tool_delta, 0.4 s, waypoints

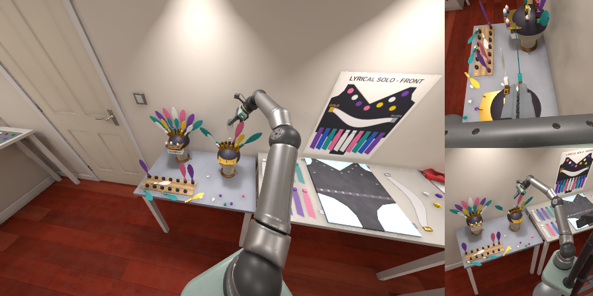R 46 460 784, -65 75 11, 17 0 99, 2. Base. Head -27 40. Camera 875, 0 64 77, 100 0 0

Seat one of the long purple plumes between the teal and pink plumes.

R501500499500500500518
